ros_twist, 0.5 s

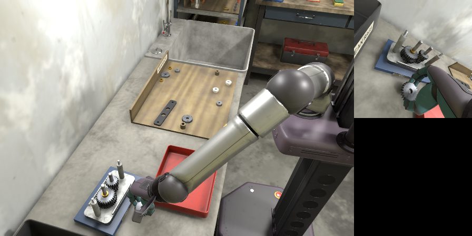R 540 387 900, 1 -1 -100, 87 -49 1, 42, tips 15 16 124, 23 74 125, 6 73 126, -10 40 59, -21 39 54. Base. Camera 357 810 1697, 13 -72 -68, -98 -20 1

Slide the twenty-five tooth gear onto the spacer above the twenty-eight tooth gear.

twist: {linear: {x: -0.002, y: 0.000, z: 0.012}, angular: {x: 0.00, y: 0.00, z: 0.00}}
gripper: {position: 0.027}
thumb: {thumb_x: 0.000, thumb_y: 0.000, thumb_z: 0.000}
index: {index_x: 0.000, index_y: 0.000, index_z: 0.000}
middle: {middle_x: 0.000, middle_y: 0.000, middle_z: 0.000}
ring: {ring_x: 0.000, ring_y: 0.002, ring_z: -0.003}
little: {little_x: -0.001, little_y: 0.002, little_z: -0.002}
cmd_vel: {linear: {x: 0.000, y: 0.000}, angular: {z: 0.000}}
